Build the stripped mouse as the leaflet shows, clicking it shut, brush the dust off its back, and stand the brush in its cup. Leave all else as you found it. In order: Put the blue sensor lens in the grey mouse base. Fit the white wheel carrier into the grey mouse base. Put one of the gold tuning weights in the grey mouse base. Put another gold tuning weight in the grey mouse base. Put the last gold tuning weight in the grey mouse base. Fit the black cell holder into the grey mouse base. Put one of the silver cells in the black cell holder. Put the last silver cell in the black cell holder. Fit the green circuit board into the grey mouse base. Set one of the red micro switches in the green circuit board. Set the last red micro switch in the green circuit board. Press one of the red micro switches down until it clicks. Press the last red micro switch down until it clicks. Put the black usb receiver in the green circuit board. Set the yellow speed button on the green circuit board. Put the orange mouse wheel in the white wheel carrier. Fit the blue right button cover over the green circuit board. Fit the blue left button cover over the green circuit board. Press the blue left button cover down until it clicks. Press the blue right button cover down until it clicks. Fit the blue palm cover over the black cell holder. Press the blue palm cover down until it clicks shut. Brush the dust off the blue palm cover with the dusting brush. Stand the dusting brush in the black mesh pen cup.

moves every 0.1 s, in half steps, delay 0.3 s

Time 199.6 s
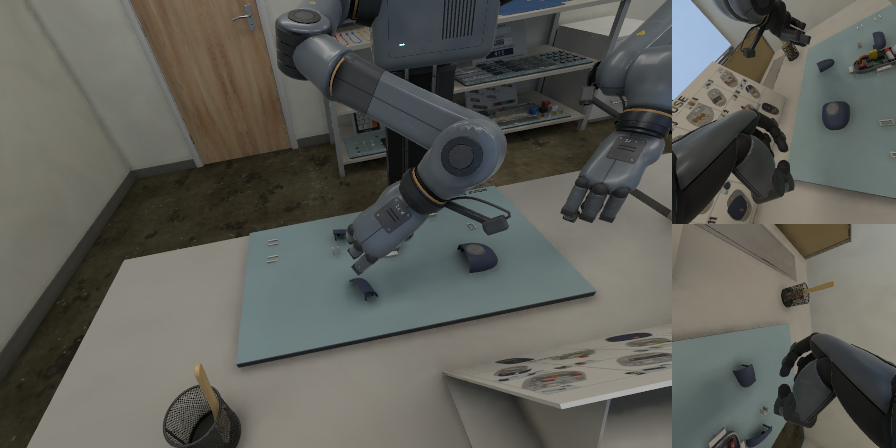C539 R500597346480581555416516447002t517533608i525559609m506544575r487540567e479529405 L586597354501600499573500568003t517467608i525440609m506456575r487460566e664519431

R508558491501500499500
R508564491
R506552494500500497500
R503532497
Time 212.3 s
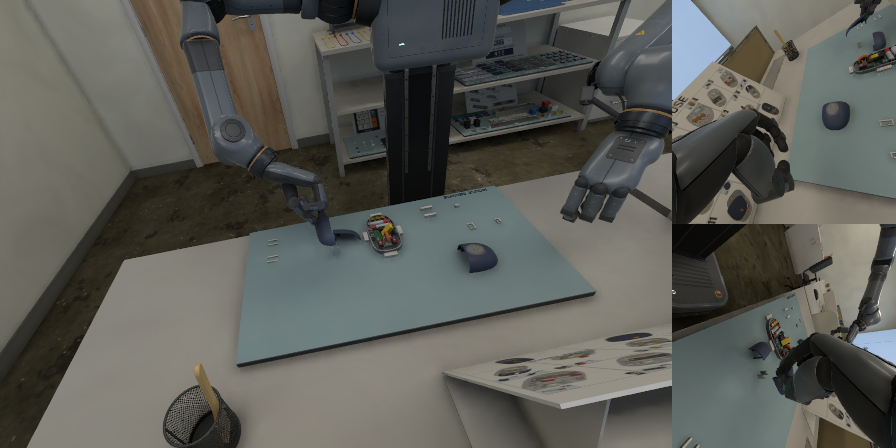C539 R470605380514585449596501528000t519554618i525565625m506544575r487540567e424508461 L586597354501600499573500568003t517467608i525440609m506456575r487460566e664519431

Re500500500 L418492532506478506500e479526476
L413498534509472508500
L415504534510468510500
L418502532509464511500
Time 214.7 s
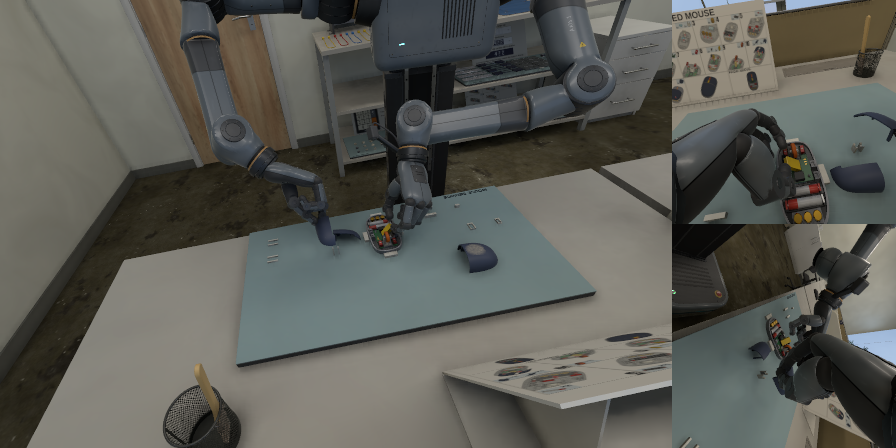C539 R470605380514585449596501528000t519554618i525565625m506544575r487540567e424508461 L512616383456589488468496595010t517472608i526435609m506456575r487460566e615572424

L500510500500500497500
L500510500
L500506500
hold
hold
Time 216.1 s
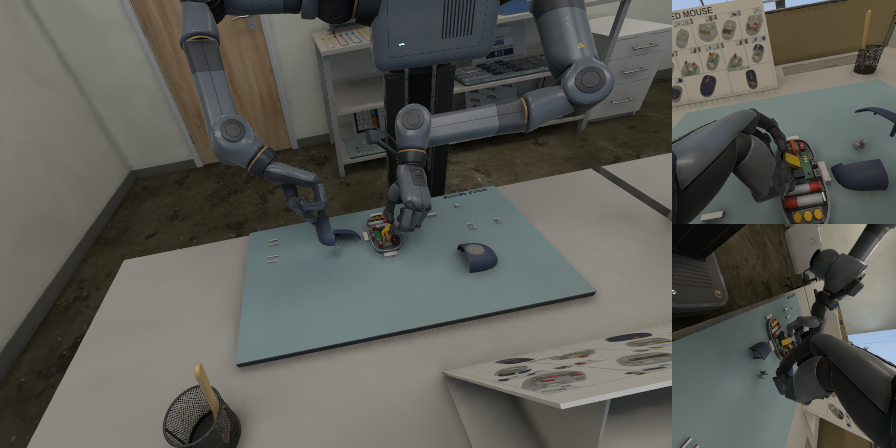C539 R470605380514585449596501528000t519554618i525565625m506544575r487540567e424508461 L512618383457589488468497595002t517467608i525442609m506456575r487460566e614572424

L499496501
L499488501t500495498i499504498m500500497r500500497
L500482500500500494500m500500497r500500497
L497476500503500486500m500500497r500500497e479484482
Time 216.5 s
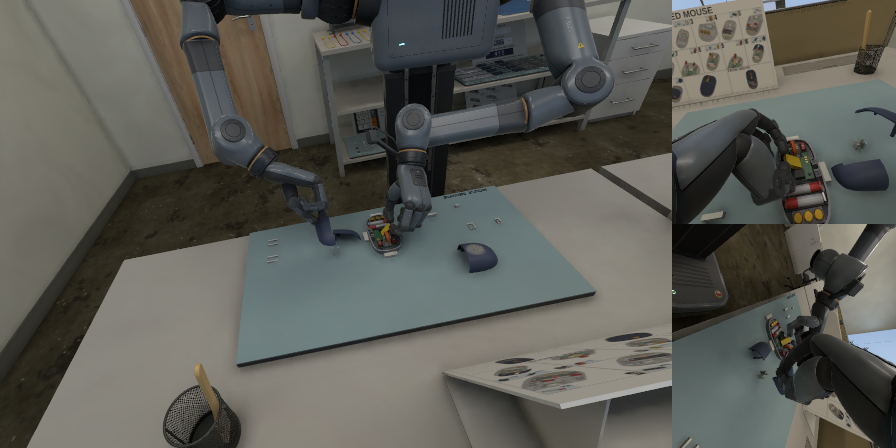C539 R470605380514585449596501528000t519554618i525565625m506544575r487540567e424508461 L512618383457589488468497595002t517469608i525444609m506456574r487460566e614572424

L490474499505500472500m500500497r500500497
L486472497505500455500m500500497r500499497
L483476497507500442500m500500497
L482478499508500438500
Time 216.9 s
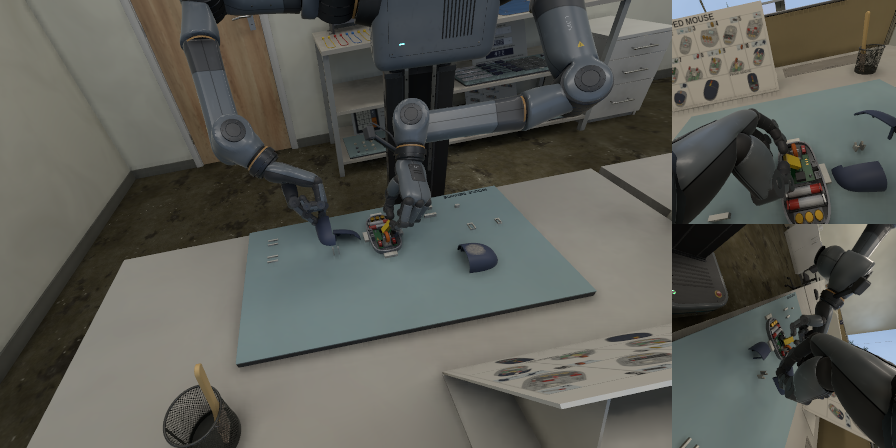C539 R470605380514585449596501528000t519554618i525565625m506544575r487540567e424508461 L512614383461591489467498594002t517469607i525443609m506456570r487460562e612571422

L484484499510500442500m500499498r500499499e398456486
L487490499507500453500e415450486
L491500497504500465500e438454489
L496508499501500479500e460468495
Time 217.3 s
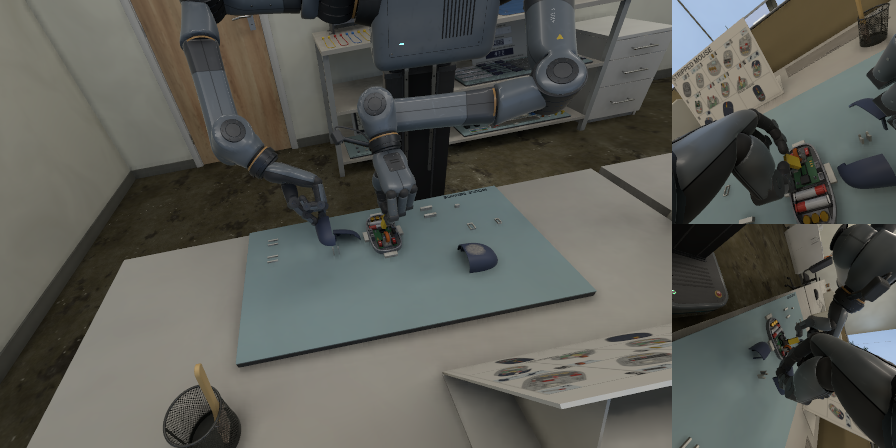C539 R470605380514585449596501528000t519554618i525565625m506544575r487540567e424508461 L510609382498600494468505594002t517469607i525443609m506456566r487459559e593564417

L499512499501500490500e480482497
L500512500e491488497
L500508500e497490494
L500504500e499488493
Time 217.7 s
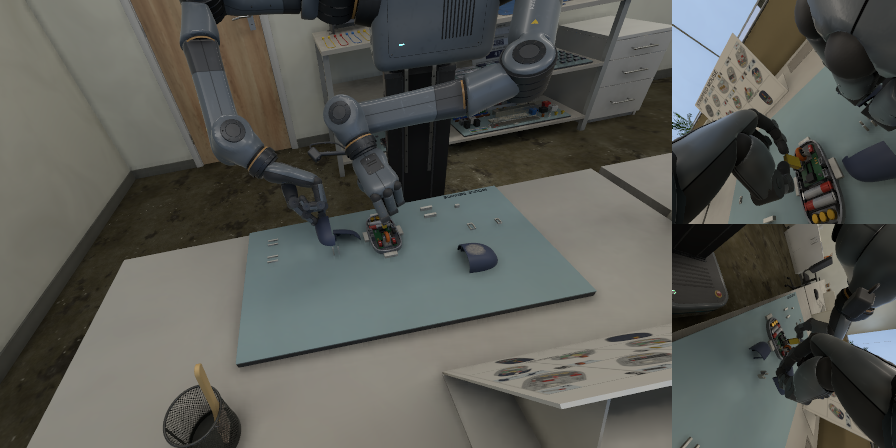C539 R470605380514585449596501528000t519554618i525565625m506544575r487540567e424508461 L508609382526597498469510595003t516469607i525443609m506455565r487458558e579555415

Le499490493
L500500500500500500500
hold
hold
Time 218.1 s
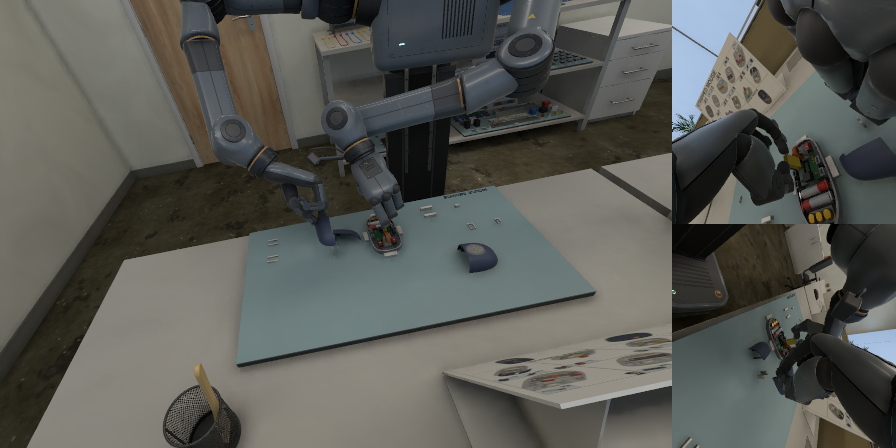C539 R470605380514585449596501528000t519554618i525565625m506544575r487540567e424508461 L508611382527596499469510595003t516469607i525443609m506455565r487458558e578553414

L501500501504502501500
L500502503506502503500e504492493
L500512500504502501500e500490494
L500520500e494490497
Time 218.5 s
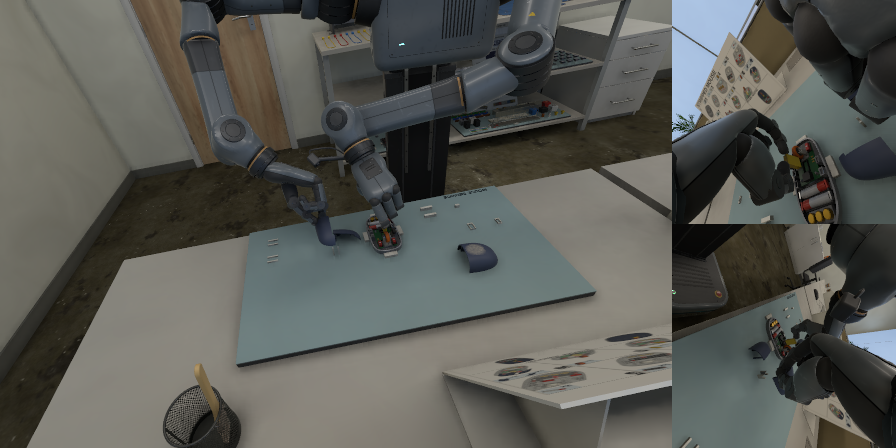C539 R470605380514585449596501528000t519554618i525565625m506544575r487540567e424508461 L508611382527596499470509595003t516469607i525443609m506455565r487458558e578552414

L500516500e496490496
L500508500e497488494
Le497488494
L503502500
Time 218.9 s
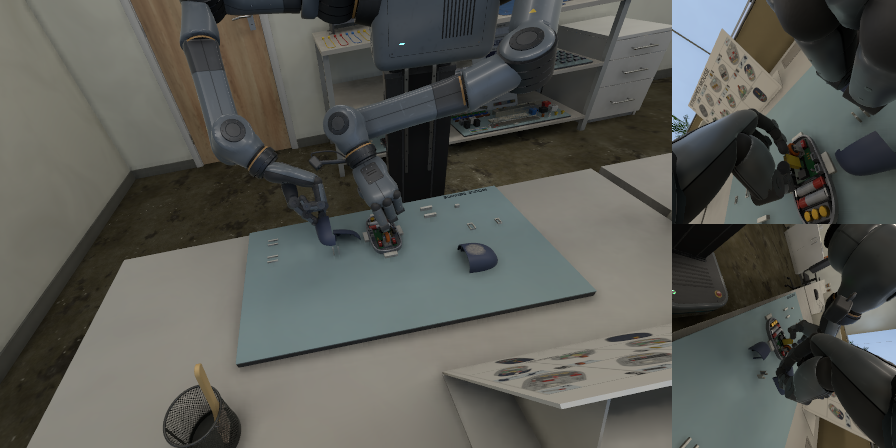C539 R470605380514585449596501528000t519554618i525565625m506544575r487540567e424508461 L508614382526597501471507595003t516469607i525443609m506455565r487458558e578550413

L501504501e497488494
L500506500e496486496
Le494490497
hold
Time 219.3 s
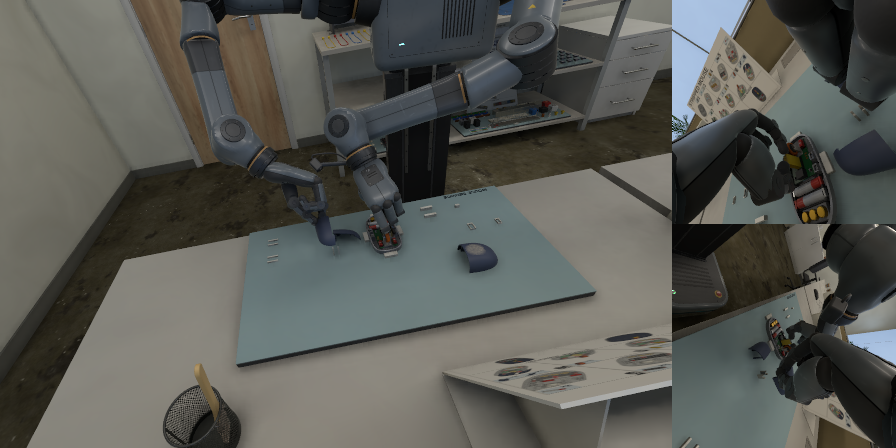C539 R470605380514585449596501528000t519554618i525565625m506544575r487540567e424508461 L509615382526597501471507595003t516469607i525443609m506455565r487458558e577548412

hold
L501500501
hold
Lt501497499i500503498
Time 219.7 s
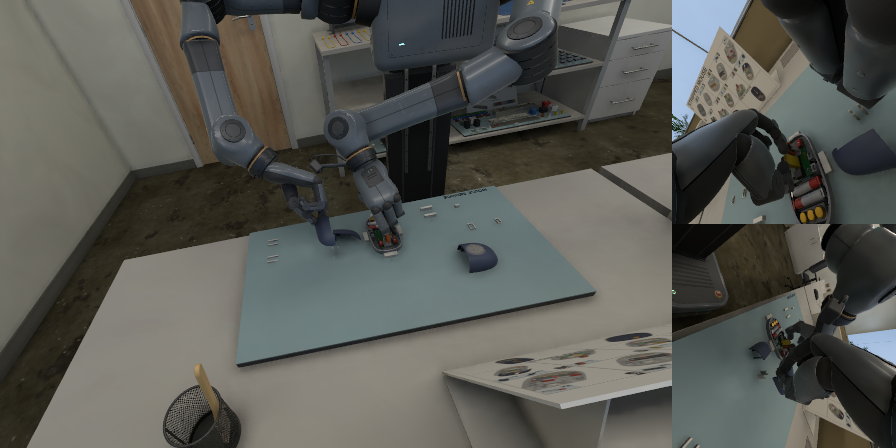C539 R470605380514585449596501528000t519554618i525565625m506544575r487540567e424508461 L508615382526597501471507595003t516469607i525443609m506455565r487458558e577546411

Lt500499500i500501500
Lt500501500i500499500
Lt500502500i500498500
Lt500503500i500497500
Li500495500m500501504r500501503
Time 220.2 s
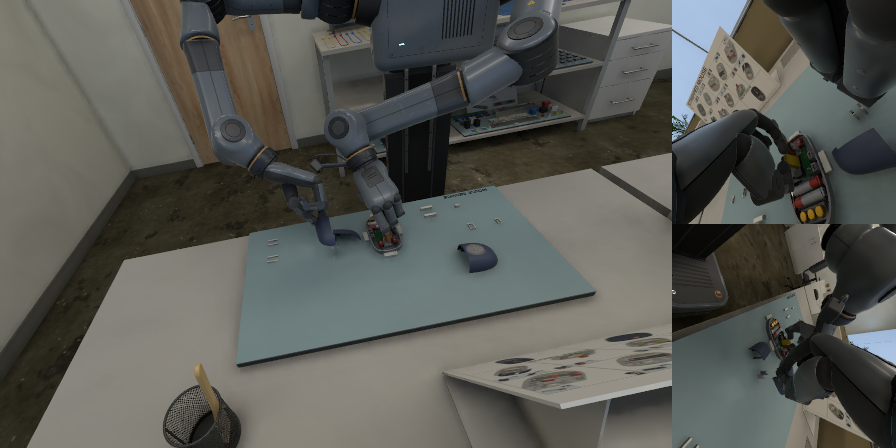C539 R470605380514585449596501528000t519554618i525565625m506544575r487540567e424508461 L509615382526597501471507595003t516469607i525443609m506455565r487458558e577546411

Lt501500500m500500506r500501505
Lm500501507r500501506
L500498500m500500505r500501505
L501486501499500504500t500499500m500500503e507484490
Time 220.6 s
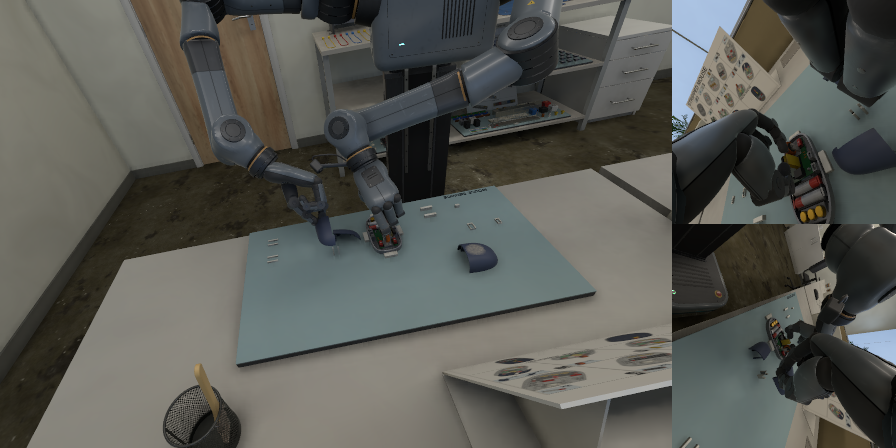C539 R470605380514585449596501528000t519554618i525565625m506544575r487540567e424508461 L509615382526597501471507595006t516471607i525440609m506456566r487459559e577546411

L504478501494502511500m500500502r500500502e521472479
L513484504487504530500e556482471
L520498508483506548500m500500501e590500471
L524506510479508558500e609522484
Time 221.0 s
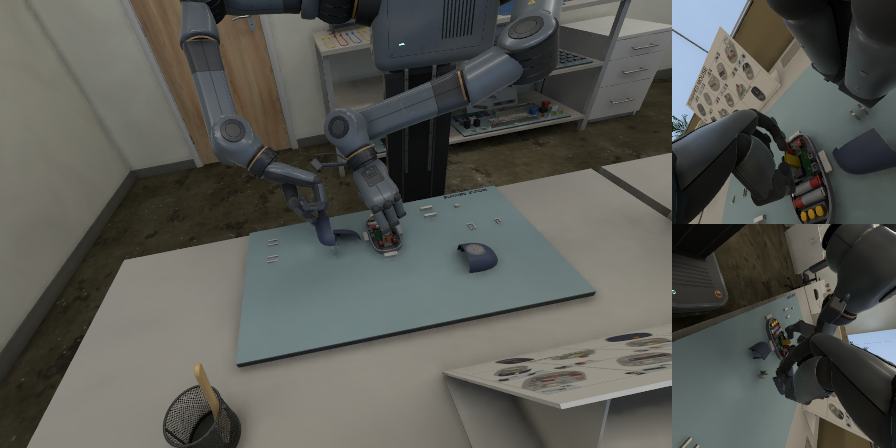C539 R470605380514585449596501528000t519554618i525565625m506544575r487540567e424508461 L508614382525597501471507595006t517470607i525438609m506456573r487460565e577545410

L524510510479510561500e609532498
L521512510481510560500e600528506
L520514511481510557500e591528514
L518514510482508552500e584546529
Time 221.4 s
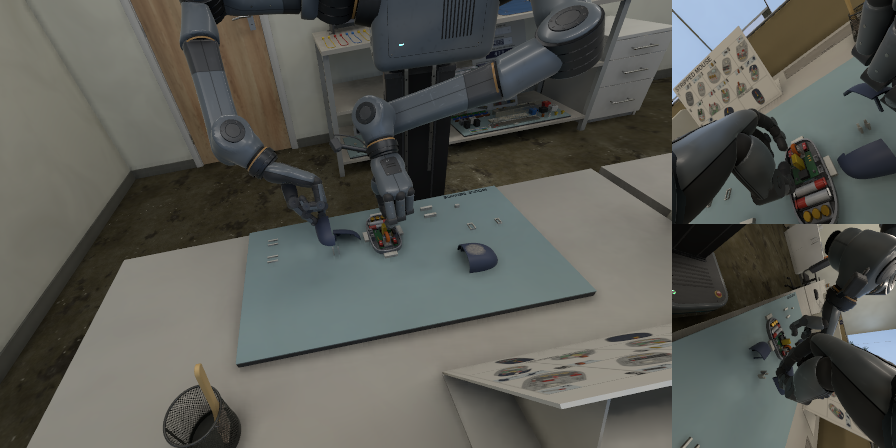C539 R470605380514585449596501528000t519554618i525565625m506544575r487540567e424508461 L511613383494599488473510596006t517470607i525438609m506456574r487460566e594544405

L516514507485508547500e577560545
L511514503489504531500e553552541
L507514501494502517500e528534528
Le513522518
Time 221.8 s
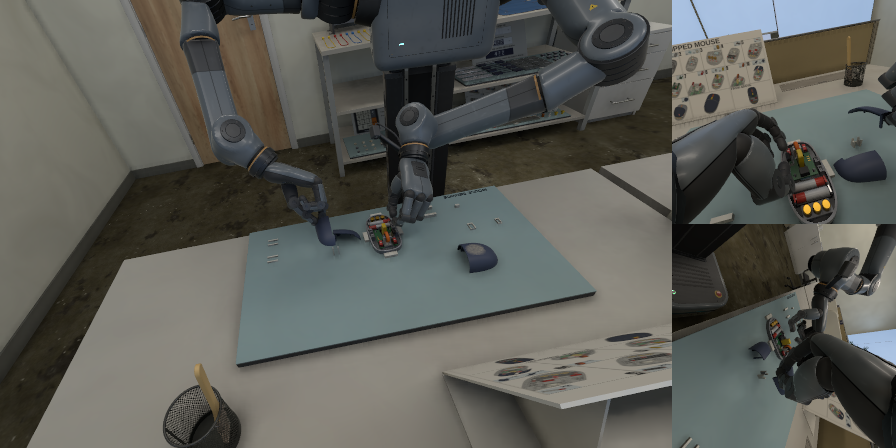C539 R470605380514585449596501528000t519554618i525565625m506544575r487540567e424508461 L514615385454585476475513596006t517470607i525438609m506456574r487460566e614552409

L499506499499500501500
Le504516513
hold
Le504510510
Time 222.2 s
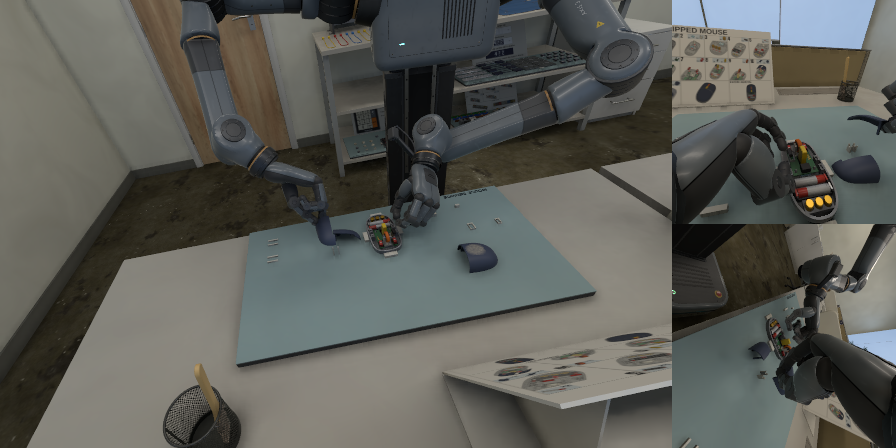C539 R470605380514585449596501528000t519554618i525565625m506544575r487540567e424508461 L515617386441576473475514596006t517470607i525438609m506456574r487460566e622560415

hold
hold
hold
L506504497514512503500e528498508
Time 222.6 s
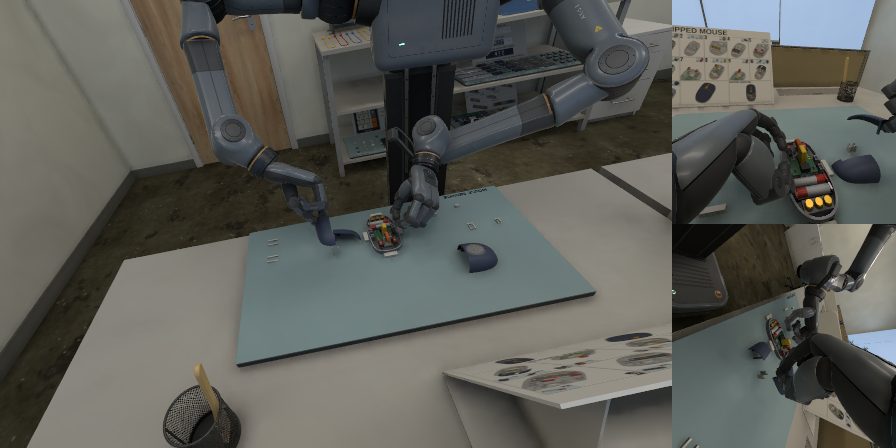C539 R470605380514585449596501528000t519554618i525565625m506544575r487540567e424508461 L515618386441576473475515596006t517470607i525438609m506456574r487460566e622562417

L508506494528524505500e550486507
L508508494528524505500
L503508497520518503500
L497506500511510500500
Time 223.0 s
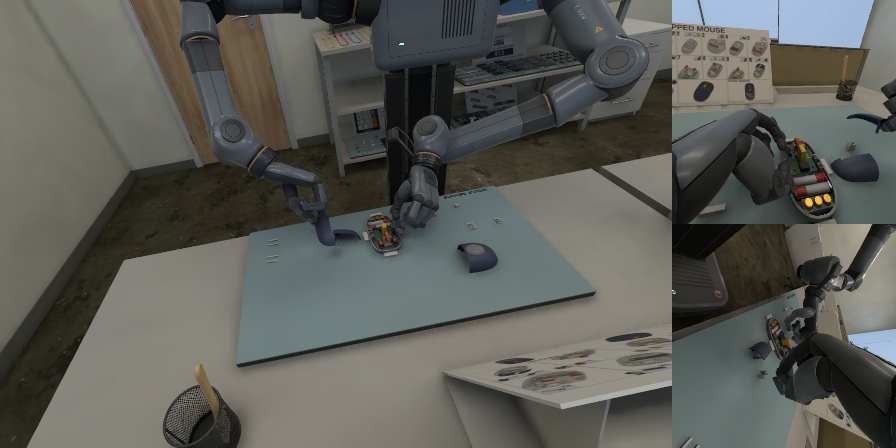C539 R470605380514585449596501528000t519554618i525565625m506544575r487540567e424508461 L515618386440577478478511597006t517470607i525438609m506456574r487460566e624563418

L496504499
L494502500
L494502500
L496500499
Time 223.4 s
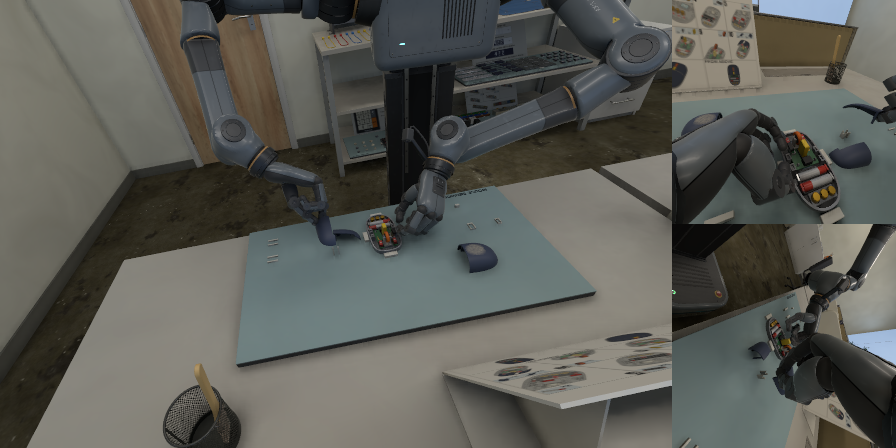C539 R470605380514585449596501528000t519554618i525565625m506544575r487540567e424508461 L515620385436577498491495599006t517470607i525438609m506456575r487460566e630559418

hold
hold
hold
L501498501
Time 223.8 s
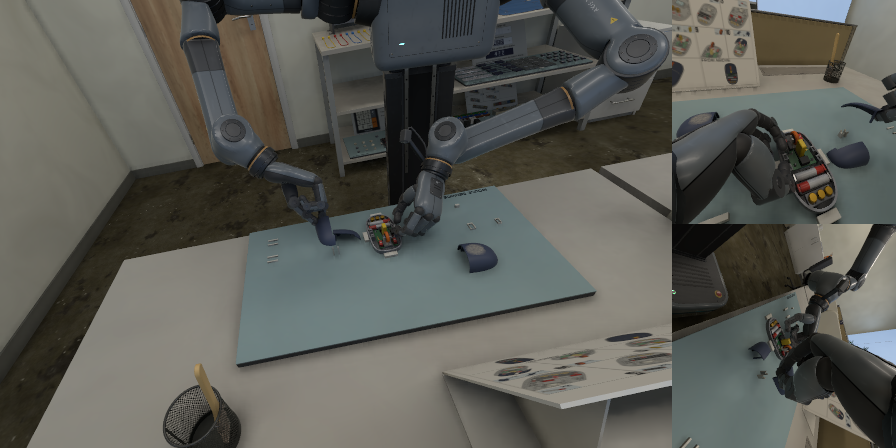C539 R470605380514585449596501528000t519554618i525565625m506544575r487540567e424508461 L514620385436577499491495599006t517470607i525438609m506456575r487460566e629559417

L503494503497498500500
L501490507490492499500
L497486509484488499500
L493488510486488500500
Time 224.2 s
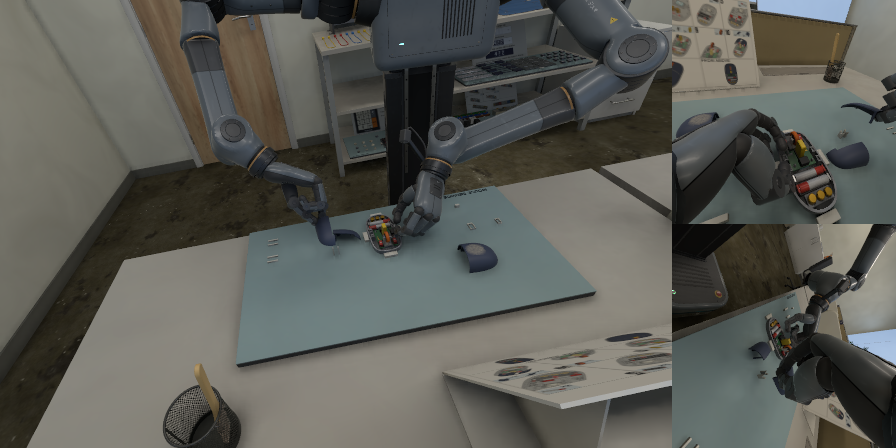C539 R470605380514585449596501528000t519554618i525565625m506544575r487540567e424508461 L514620385436577498491495599006t517470607i525438609m506456575r487460566e629559417

L493496507492492500500
L497500503496496499500
hold
L500500500
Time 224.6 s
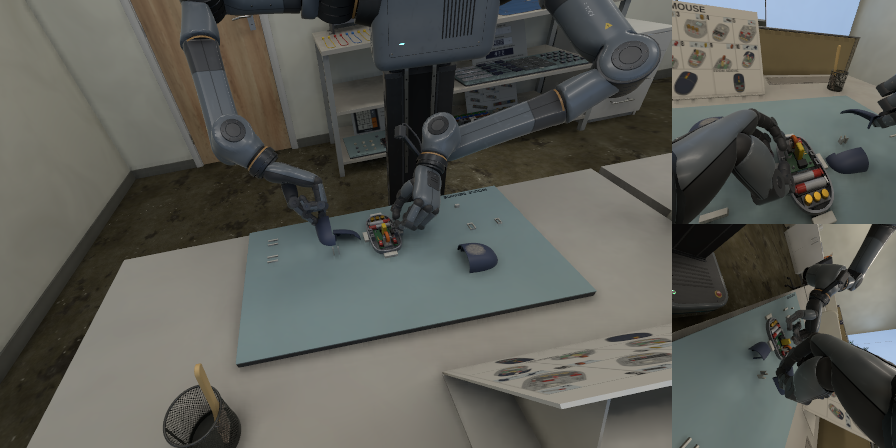C539 R470605380514585449596501528000t519554618i525565625m506544575r487540567e424508461 L514618386437577487484503599006t517470607i525438609m506456575r487460566e627562419

hold
hold
R523502503500502497500 L497502500
R544506507499502493500 L493502501
R555510510497504492500 L493502501
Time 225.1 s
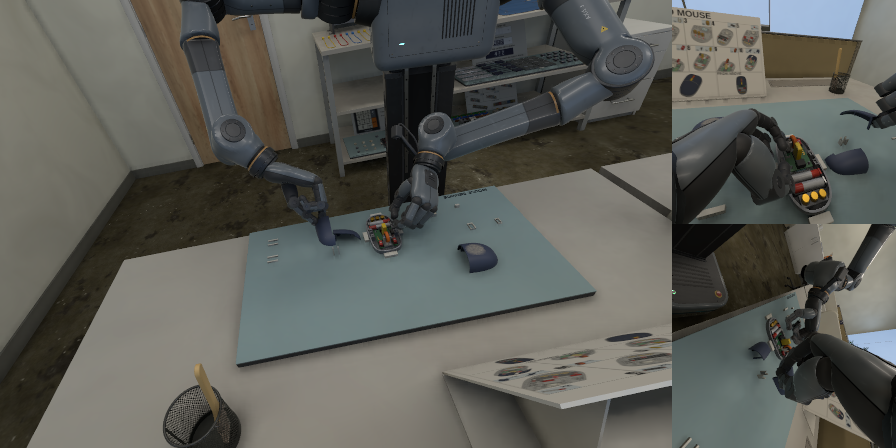C539 R470605380514585449596501528000t519554618i525565625m506544575r487540567e424508461 L513618387438577485483505598006t517470607i525438609m506456575r487460566e626563419

R558512510496506487500 L493502501
R558516510496508484500 L493502501
R557518511496508482500 L493502501
R552520510496508482500 L494502500e491498494
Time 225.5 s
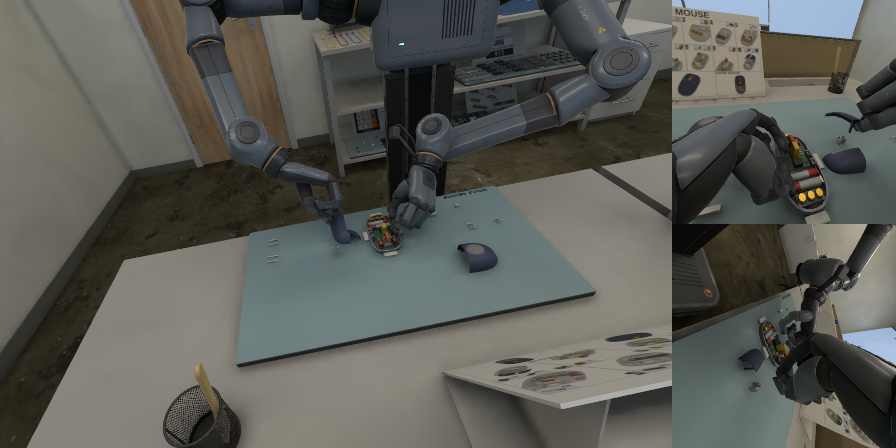C539 R479606381517584448597496525000t519554618i525565625m506544575r487540567e424509460 L512618387438577485483505598006t517470607i525438609m506456575r487460566e625564419

R548524511496508482500 L494500500
R535526507496506487500
R523522506497504492500 L497500500
R510516501
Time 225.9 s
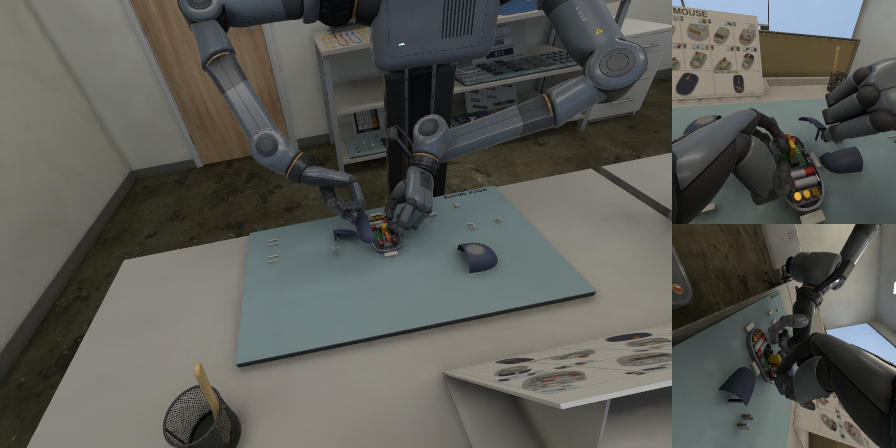C539 R491610383525579444597484520000t519554618i525565625m506544575r487540567e423515460 L511619387438577485483505598006t517470607i525438609m506456575r487460566e623564419

R503508500
R500504500
hold
hold
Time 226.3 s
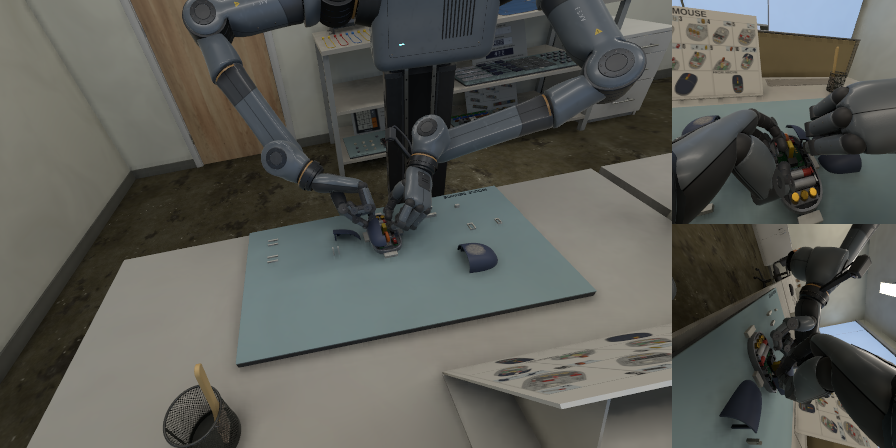C539 R496614384527577442596479517000t519554618i525565625m506544575r487540567e423522460 L510619387438577485483505598006t517470607i525438609m506456575r487460566e623564419

hold
R503502500501500504500
R504504501503498506500
R506506500503498506500
R506504500500498506500
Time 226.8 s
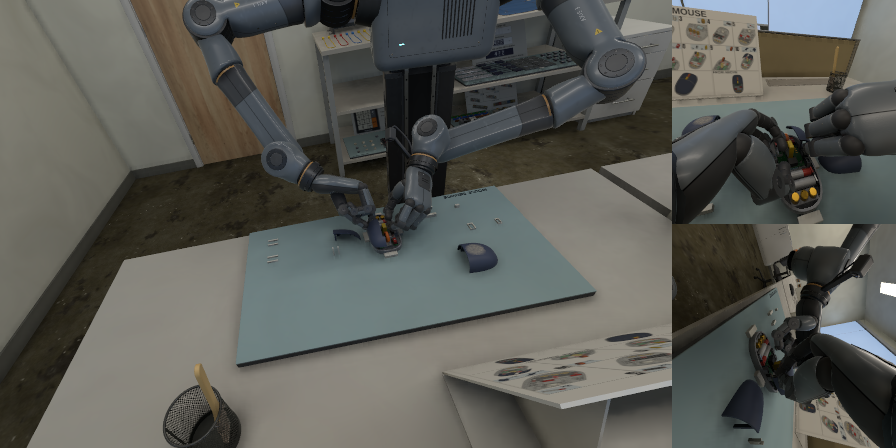C539 R496615384527577442596479517000t519554618i525565625m506544575r487540567e423522460 L510619387438577485483505598006t517470607i525438609m506456575r487460566e623564419

R504504501
R501504501500498503500
hold
R501502499
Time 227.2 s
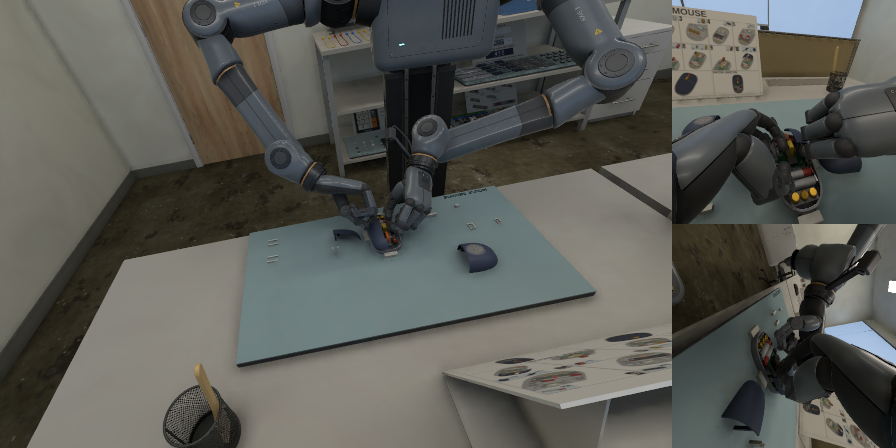C539 R497616384525579444597483518000t519554618i525565625m506544575r487540567e424522458 L510619387438577485483505598006t517470607i525438609m506456575r487460566e623564419

R501502499
R500502500
R500502500500498503500
R500502500499498504500t501493503i500494499
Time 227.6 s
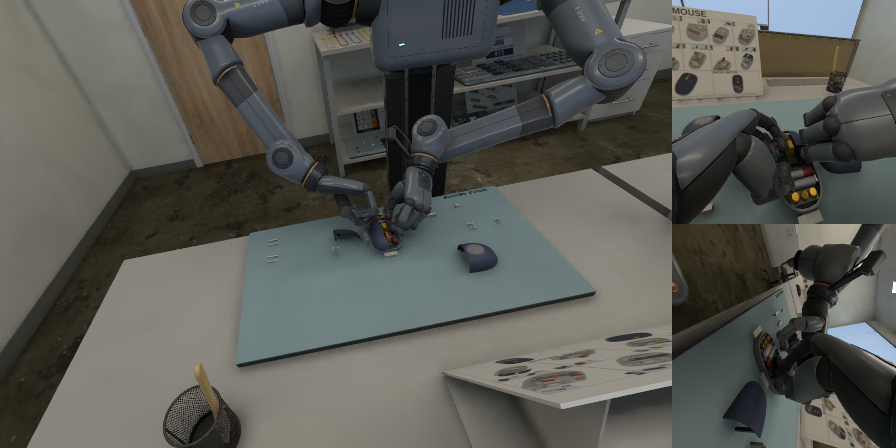C539 R497617384524579444597484519000t519554618i525565625m506544575r487540567e424522458 L510619387438577485483505598006t517470607i525438609m506456575r487460566e623564419

R501502499499498504500t501489504i499491498
R501500501t501486505i499489497
Ri499489497
Rt500498501
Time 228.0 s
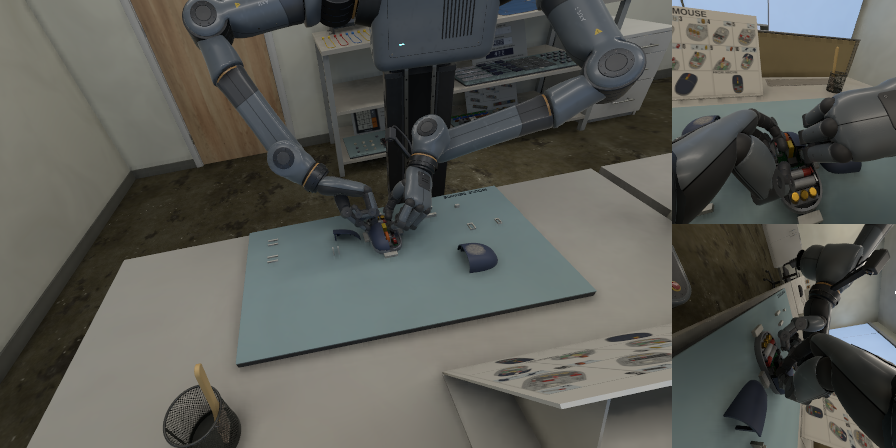C539 R497617384523579444597486520000t519553618i525565625m506544575r487540567e424522457 L510619387438577485483505598006t517470607i525438609m506456575r487460566e623564419

Rt500507498i500497499
Rt499515494i500502500
Rt497515494i500507501
Rt497512495i501509501
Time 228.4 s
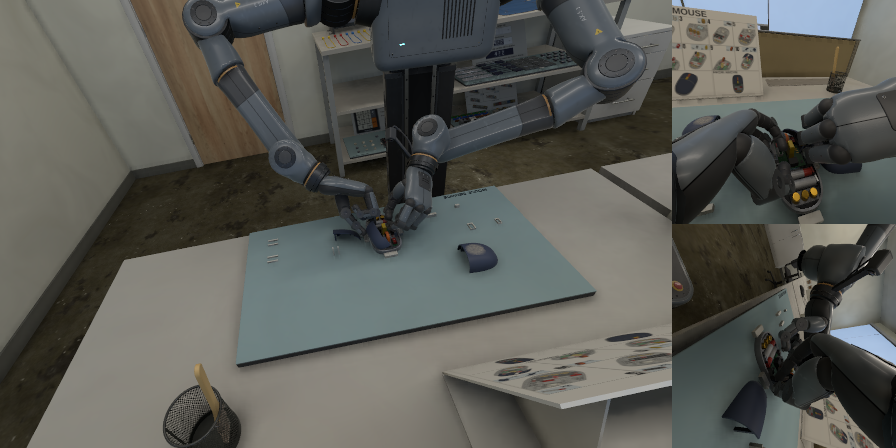C539 R497617384523579444597487521000t520539623i524556624m506544575r487540567e424522457 L510619387438577485483505598006t517470607i525438609m506456575r487460566e623564419

Rt498508497i501508501
Rt501504499i500503501
Rt504501500i500497500
Ri499494500
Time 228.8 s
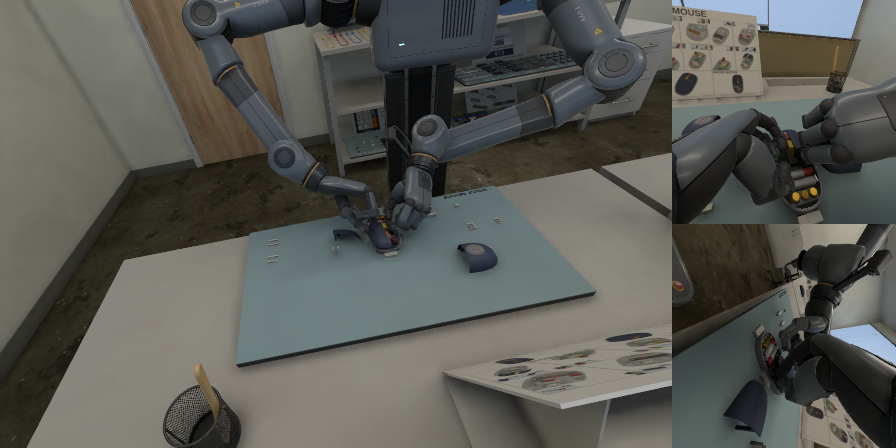C539 R497617384523579444597487520000t516552618i525564625m506544575r487540567e424522457 L510619387438577485483505598006t517470607i525438609m506456575r487460566e623564419

Rt503501500i499493499
Rt504501500i499490498
Rt504501499i499490497
Rt504502498
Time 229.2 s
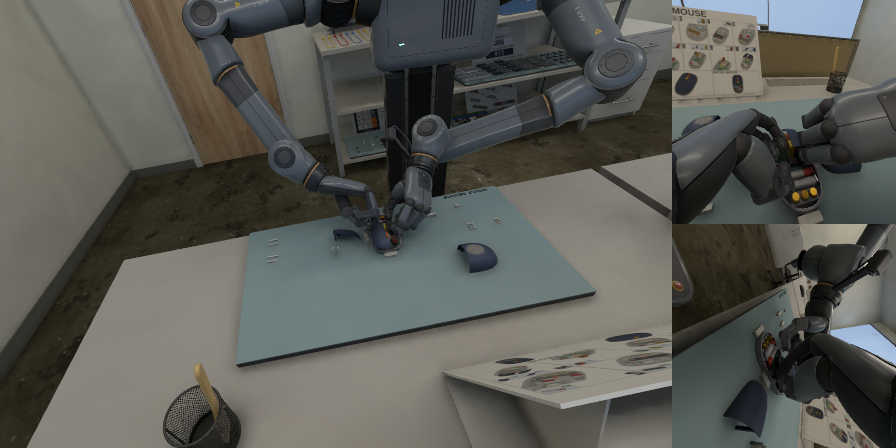C539 R497617384523579444597487521000t519554618i525566626m506544575r487540567e424522457 L510619387438577485483505598006t517470607i525438609m506456575r487460566e623564419

Rt503504498
Rt502505498i500494498
Rt500505498
hold
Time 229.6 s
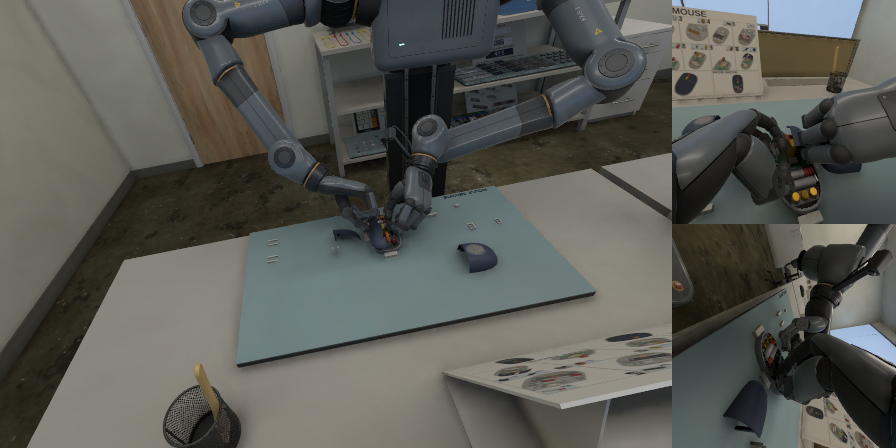C539 R497617384523579444597487521000t521551619i525563625m506544575r487540567e424522457 L510619387438577485483505598006t517470607i525438609m506456575r487460566e623564419

hold
hold
hold
hold
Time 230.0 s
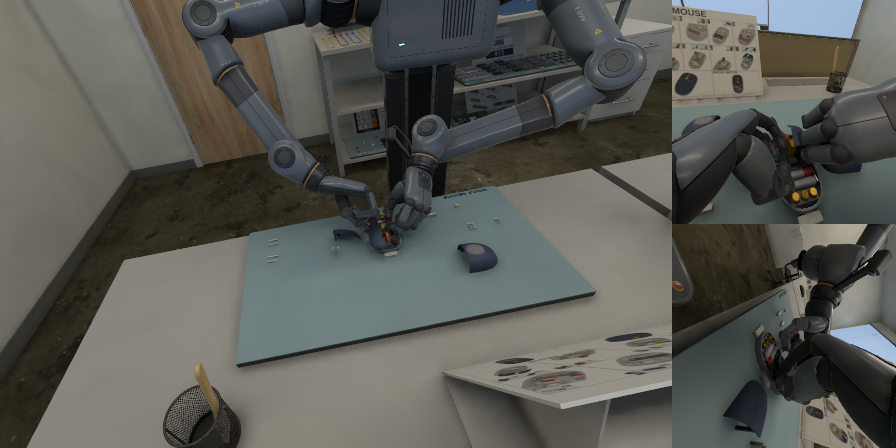C539 R497617384523579444597487521000t520552619i525563625m506544575r487540567e424522457 L510619387438577485483505598006t517470607i525438609m506456575r487460566e623564419

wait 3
R500494500
R500486500
R500474500
R500466497
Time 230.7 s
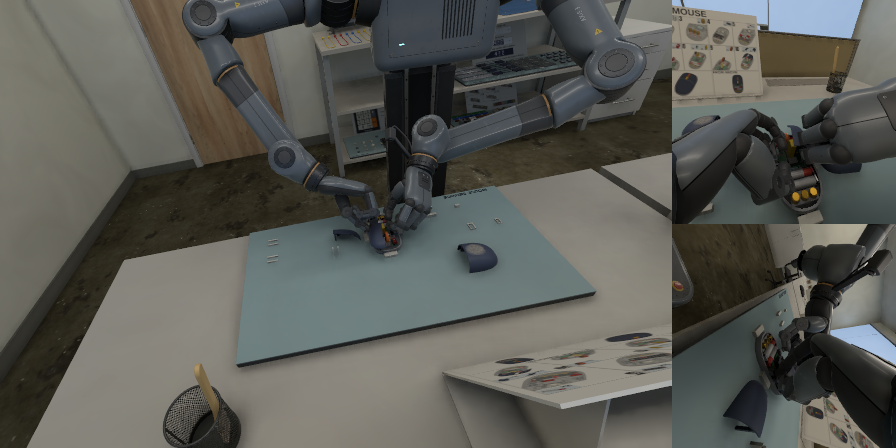C539 R497617384523579444597487521000t520552619i525563625m506544575r487540567e424522457 L510619387438577485483505598006t517470607i525438609m506456575r487460566e623564419

R496470487503496500500
R487480476507492499500
R480492463513488499500
R476498456513484499500
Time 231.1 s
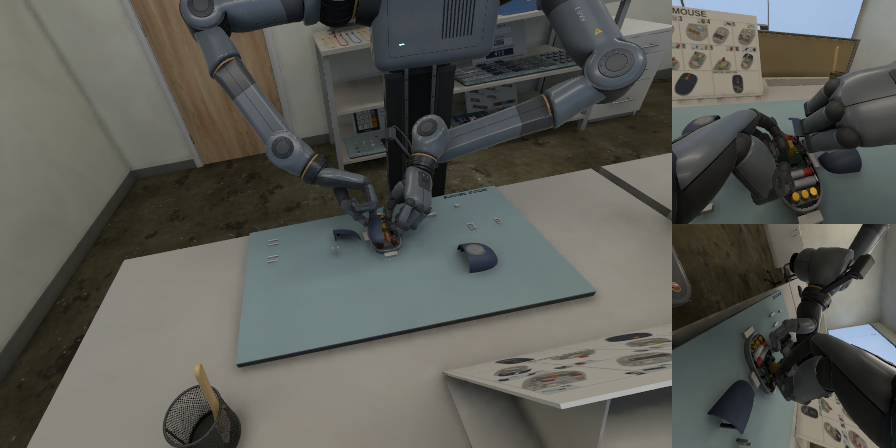C539 R497611384523580444597487521000t520552619i525563625m506544575r487540567e424518458 L510619387438577485483505598006t517470607i525438609m506456575r487460566e623564419

R473504453514484500500e521498442
R473510453514484500500
R477520458511486500500 L501500501
R481532468510488501500
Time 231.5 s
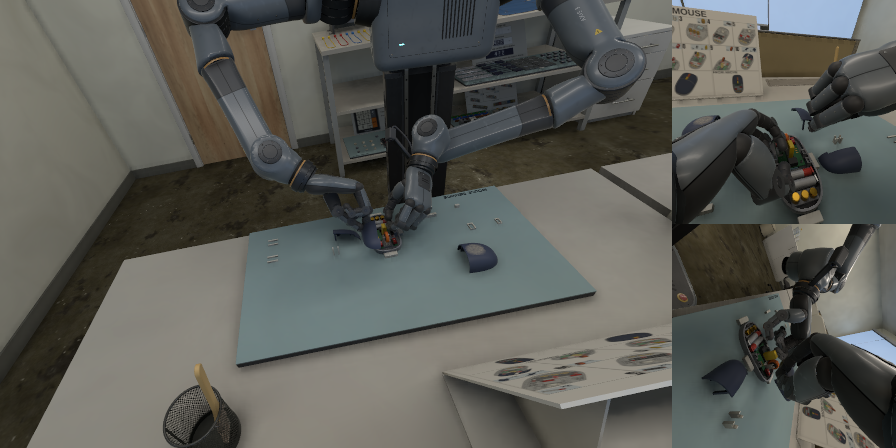C539 R493610376529583453594484529000t520552619i525563625m506544575r487540567e426516451 L510619387438577485483505598006t517470607i525438609m506456575r487460566e623564419

R489534480
R497532494503498500500
R500522503
R499510501
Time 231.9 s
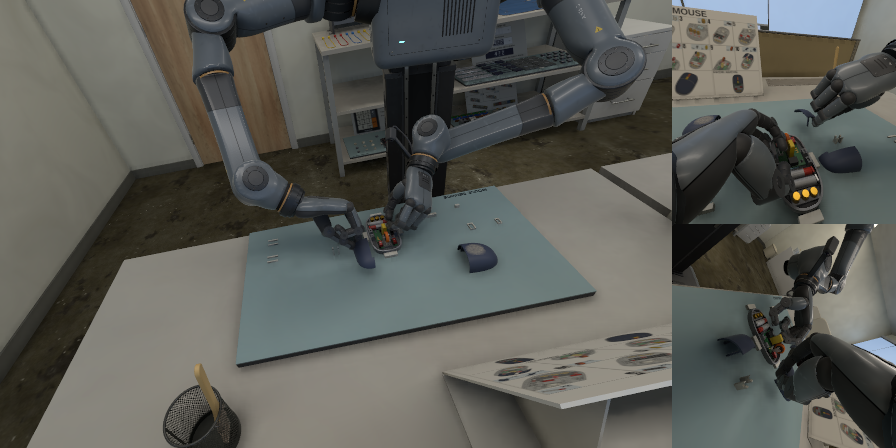C539 R488615368533587463591481537000t520552619i525563625m506544575r487540567e432520439 L510619387438577485483505598006t517470607i525438609m506456575r487460566e622563419

R500504500
hold
R500502500
hold
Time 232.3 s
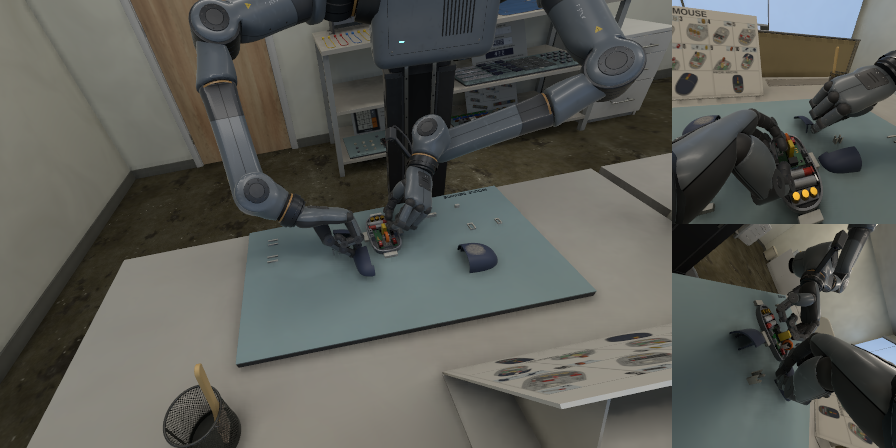C539 R488619368533587464591481537000t520552619i525563625m506544575r487540567e433523437 L510619387438577485483505598006t517470607i525438609m506456575r487460566e622563419

hold
hold
R500502500501500496500
R499504499503500491500
R499506499501500490500
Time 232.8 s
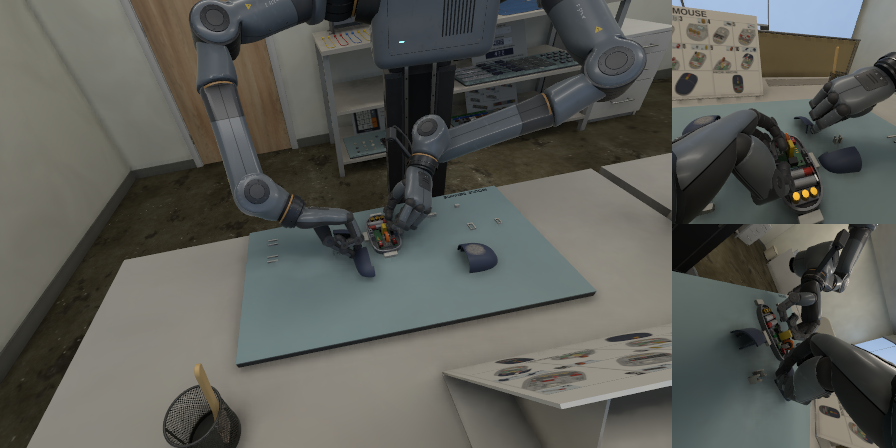C539 R488619368533587464591481537000t520552619i525563625m506544575r487540567e434523437 L510619387438577485483505598006t517470607i525438609m506456575r487460566e622563419

R499506499501500493500
R499506501501500496500
R500504500
R500504500
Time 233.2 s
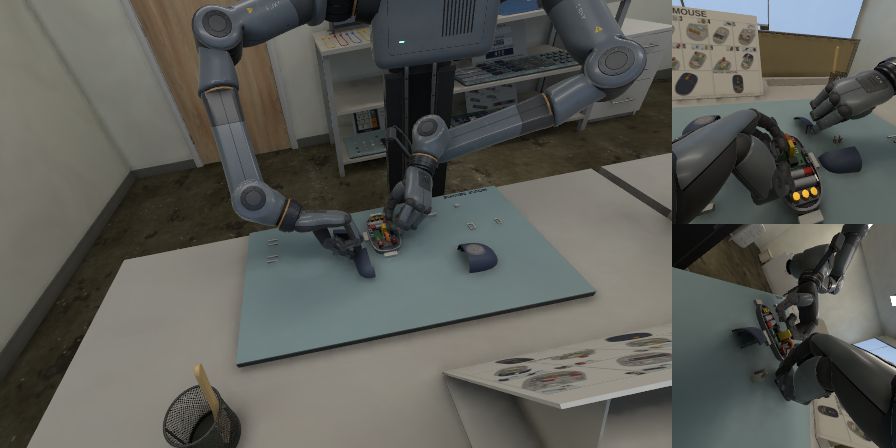C539 R488620368538586465590475537000t520552619i525563625m506544575r487540567e434525436 L510619387438577485483505598006t517470607i525438609m506456575r487460566e622563419

hold
hold
Rt498489504i501504500
Rt495468507i501506500
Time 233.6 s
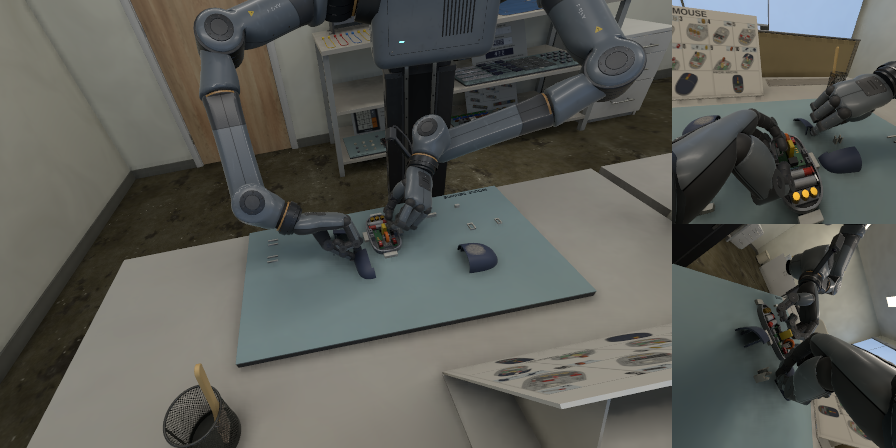C539 R488621368539585466589474537000t520552619i525563625m506544575r487540567e435527436 L510619387438577485483505598006t517470607i525438609m506456575r487460566e622563419

Rt494456506i501507500
Rt495464504i500503500
Rt497468501i500499500
Rt502481501i500497500
